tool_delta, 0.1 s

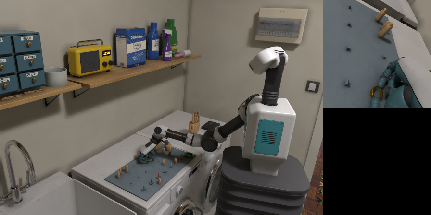R -65 906 1413, 0 100 0, -89 0 -45, 9, tips 17 29 106, 18 63 107, 6 44 71, -10 40 63, -21 39 57. Base. Camera 1761, 1 35 94, 100 -3 0

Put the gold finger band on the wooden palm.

R500500499500500500491t501508497i501493497m500500498r500500498l500501498 B500500500
